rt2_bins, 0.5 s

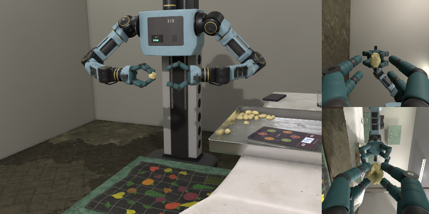R 402 54 435, -9 100 0, 0 0 100, 17, tips 19 -16 131, 19 17 131, -19 17 131, -19 -18 131. L 391 138 434, 36 -93 0, 0 0 100, 51, tips 19 34 131, 19 -34 131, -19 -34 131, -19 34 131. Camera 1650 680 619, -88 -41 -23, -42 91 -3

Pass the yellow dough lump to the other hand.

0 128 128 128 128 128 128 220 128 128 128 128 128 128 128 128 128 128 128 128 137 104 128 127 127 126 138 128 128 128 128 128 128 128 128 128 128 128 128
